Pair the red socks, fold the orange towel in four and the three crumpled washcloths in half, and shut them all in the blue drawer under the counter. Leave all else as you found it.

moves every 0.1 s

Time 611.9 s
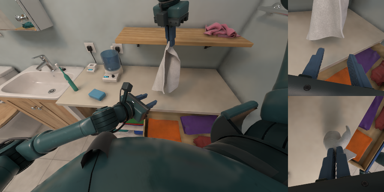C549 R528545355526596511561493421004e579502314 L508589318565538566571500430045e402589262 E480549

hold
hold
hold
hold
hold
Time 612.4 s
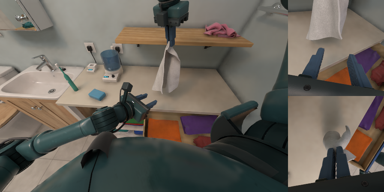C549 R528545355526596511561493421004e579502314 L508589318565538566571500430045e402589262 E480549

hold
hold
hold
hold
hold
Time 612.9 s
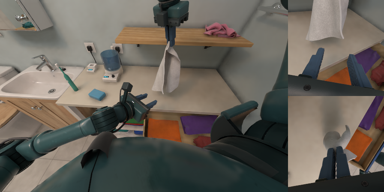C549 R528545355526596511561493421004e579502314 L508589318565538566571500430045e402589262 E480549

hold
hold
hold
hold
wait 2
L505500501499500501500
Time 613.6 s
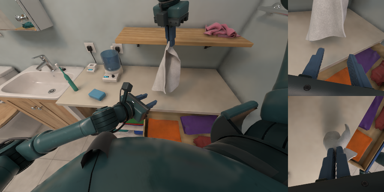C549 R528545355526596511561493421004e579502314 L508589318565538566571500430045e402589262 E480549

L510500503499499502500e511498511
R500500500 L516500505498498502500e519499516
L518501507497496503500e524499518
L519501509496496503500
L519501511496496504500
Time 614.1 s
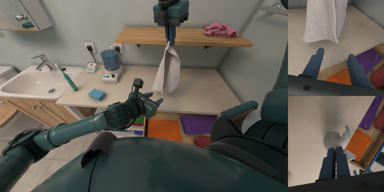C549 R528545355526596511561493421004e578501314 L516589321560543567574500433045e412588269 E480549

L517501513496497503500
L515501514497497502500
L513503516
L512505517
L509506516
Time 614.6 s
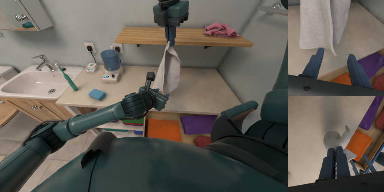C549 R528545355526596511561493421004e578502314 L523590329556548567577500436045e423586275 E480549

L506506514
L504504511
L502503508
hold
hold
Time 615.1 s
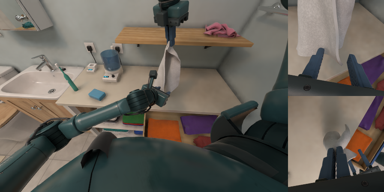C549 R528545355526596511561493421004e578502314 L525592334556548568577500436045e425586276 E480549

L500500500
L500500500500500501500
hold
L500500500
hold
hold
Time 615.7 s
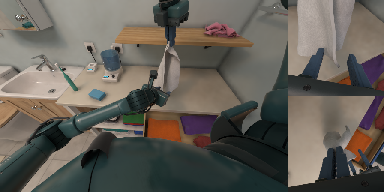C549 R528545355526596511561493421004e578502314 L525592334556548568577500436045e425586277 E480549

hold
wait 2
L500500500500500500491
hold
hold
L500500500500500500491
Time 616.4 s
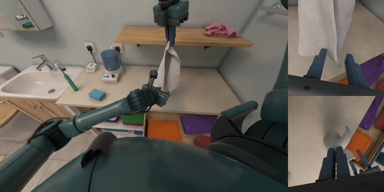C549 R528545355526596511561493421004e578502314 L525592334556548568577500436032e425586277 E480549

hold
L500500500500500500491
hold
L500500500500500500491
hold
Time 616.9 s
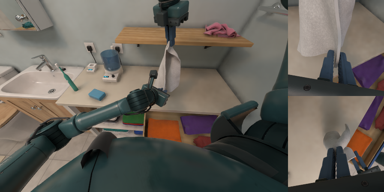C549 R528545355526596511561493421004e578502314 L525592334556548568577500436010e425586277 E480549

L500500500500500500496
hold
L500500500500500500497
hold
hold
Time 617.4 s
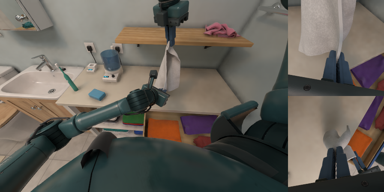C549 R528545355526596511561493421004e578502314 L525592334556548568577500436003e425586277 E480549

hold
hold
hold
hold
hold
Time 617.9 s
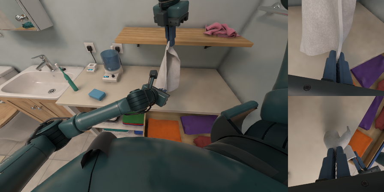C549 R528545355526596511561493421004e578502314 L525592334556548568577501436003e425586277 E480549

hold
hold
hold
hold
hold
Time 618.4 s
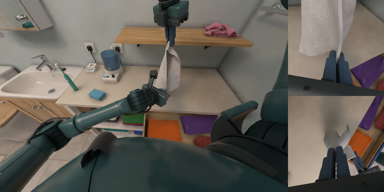C549 R528545355526596511561493421004e578502314 L525592334556548568577501436003e425586277 E480549

hold
R501500501500498500500 L499498498499501501500
R503500503500495500500 L497495497497501502500
R505500504500492501500 L496492495496502503500
R507500504501490502500 L495491494495502504500
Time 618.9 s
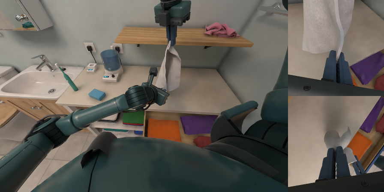C549 R530545356524596513567494426004e580502313 L524590332555553564576500435003e424583278 E480549

R507501504501488502500 L494490494494503505500
R507501504500488502500 L495491494494503505500e497480510
R506501504500488502500 L495491494494503505500e497481509
R506501504500488502500 L495491494494503505500
R507501503501488501500 L495490494494503505500
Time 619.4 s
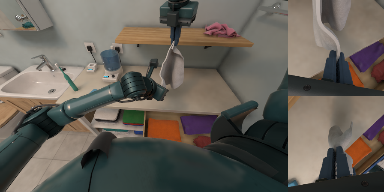C549 R533546358517597519582497442004e586505312 L521585329553564555572500431003e423575282 E480549

R507501502501488501500 L495491494495502505500
R507501501500488502500 L495492495495503505500
R507501501500488502500 L496492495494503505500
R507502501500488502500 L496491496494503505500
R507502500500488502500 L496491496495503505500
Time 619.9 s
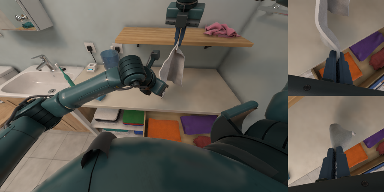C549 R537546359510597522592500461004e593509310 L519581327549574546569499428003e423568285 E480549

R507503499499488501500 L496492496495503505500
R508503498499489501500 L496493496495502505500
R508504498499489501500 L495492497496502505500
R508505498498488501500e511506494 L496492497496502505500
R508506498498488501500e511506494 L496493497496502505500
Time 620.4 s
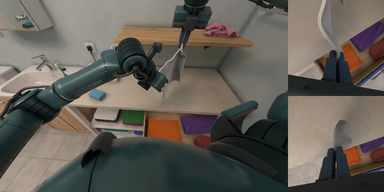C549 R541549358503598521598501481004e599513308 L517577325544581538566500425003e425561288 E480549

R507506497499488502500e511508494 L496493497496503505500
R508507496499488502500 L496493497496503505500
R508507496499488501500 L496493497495502505500
R508506497498489501500 L497493498495502506500
R508507496498488501500 L497493498496502505500
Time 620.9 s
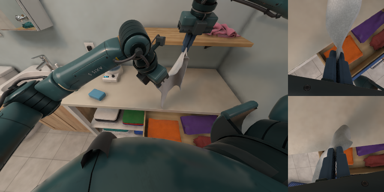C549 R545552356496598519600503502004e604518305 L515573324537588530563500422003e427555289 E480549

R508507496499488501500 L497493497496503505500
R507507496499488501500 L497493497496503505500
R507506496499489501500 L499492497497502506500
R507507495498488501500 L499493497498501507500
R507507494498488500500 L498493498500501508500
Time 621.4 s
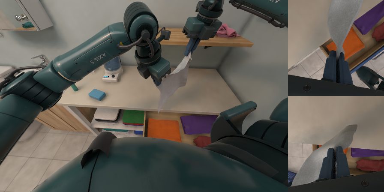C549 R549556354491598515597505524004e609523302 L514569322528593524561502420003e431549291 E480549

R507508494499488500500 L498493498500502509500e507479502
R506508494499488500500e504504496 L498493498500502509500e507476502
R506508493499488500500 L499493498500502509500e509476501
R506508492499488500500 L500494498500501508500e508479500
R506507492499489500500 L500493498500501508500e508477499
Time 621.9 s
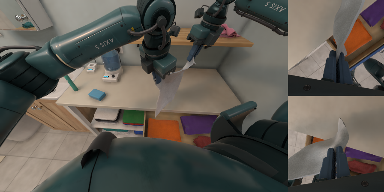C549 R552560350488599511590506544004e612526299 L513566321514596524557511419003e435538292 E480549

R506507493499490500500 L500494498500501507500e509480499
R505506494499491500500 L500494498500502506500e509484499
R503505495499493500500 L500496499500501505500e505485498
R502503497499495500500 L500497500501501504500e504487498
R501502498
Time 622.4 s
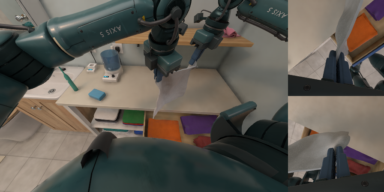C549 R554562348487599508584507555004e615529297 L513564321505597524554517418003e439529291 E480549

hold
L500500500500500500500
hold
hold
hold
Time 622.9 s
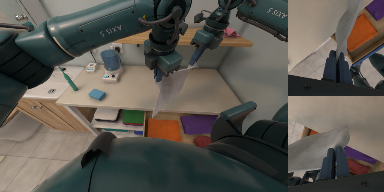C549 R554563347487599508584507555004e615529296 L513564321505597524554517418003e439529291 E480549

hold
hold
hold
hold
hold
